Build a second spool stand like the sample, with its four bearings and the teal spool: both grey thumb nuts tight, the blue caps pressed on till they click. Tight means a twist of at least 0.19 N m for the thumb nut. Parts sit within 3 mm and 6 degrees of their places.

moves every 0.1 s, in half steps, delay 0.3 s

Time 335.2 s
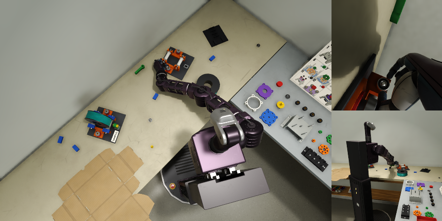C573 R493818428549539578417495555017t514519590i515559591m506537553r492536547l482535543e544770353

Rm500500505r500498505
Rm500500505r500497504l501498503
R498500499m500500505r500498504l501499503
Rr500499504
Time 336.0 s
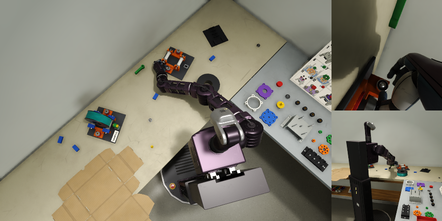C573 R493818426546539580415495552016t514519590i514560592m506537561r492534554l482533548e548771355

Rt501505500i501495500l500500501
Rt500504500i500498500
Rt500502499i501493498m500500499r500500499l500500499
Rt500501500i500496500m499500501r500500501l501500500
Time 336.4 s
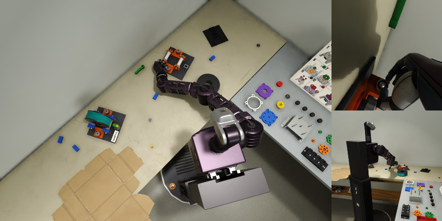C573 R493818426546539580415495552007t514526590i515553591m506537562r492534555l482533550e548771355

Rt500501500r500500501
Rt500502501r500500501l500500501
Rt501500500i500499500
Rt501507496i502492496m500500498r500500498l500500499
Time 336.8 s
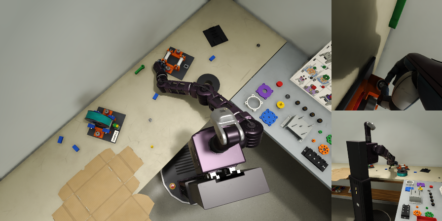C573 R493818426546539580414495552002t514528590i515548591m505537562r492534556l482533550e548771355

R500498500t500501499i500499499m501500500r500500499l500500499
R502498504t501507497i501495497m500500498r500500498l500500498
R504498505t499498502i499504502m500500501r500500501l500500501
R506498506i499503502
R504498508t499497502
